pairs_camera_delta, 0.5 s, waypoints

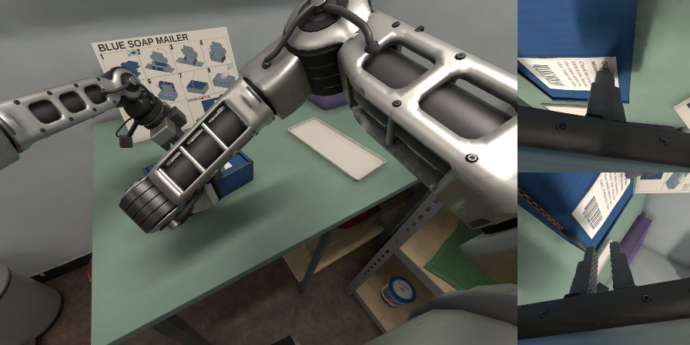R -94 -15 483, 22 -27 94, -40 -90 -17, 17. L -168 -63 567, 46 47 75, -33 -69 64, 0. Base. Head -20 46. Camera 451, 0 -70 -71

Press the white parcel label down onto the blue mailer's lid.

R: position x=-15 y=-32 z=+17 rotation rx=-23.3 ry=-29.3 rz=-7.6 grip=-17 | L: position x=-30 y=+22 z=-49 rotation rx=+1.2 ry=-5.2 rz=-8.0 grip=+47 | head pan=+0.1 tilt=+0.0
